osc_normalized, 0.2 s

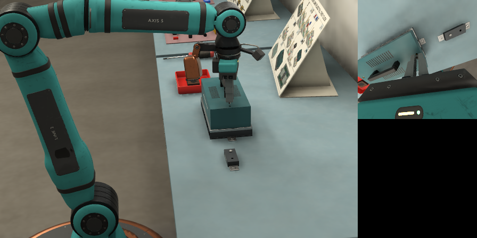R 457 -135 125, 0 0 -100, -55 -83 0, 7. Base. Camera -268 -1447 782, 36 83 -43, 91 -42 -5

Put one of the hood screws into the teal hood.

[0.006, 0.003, -0.008, 0.000, 0.000, 0.000, 1.00, 0.000, 0.000, 0.000]
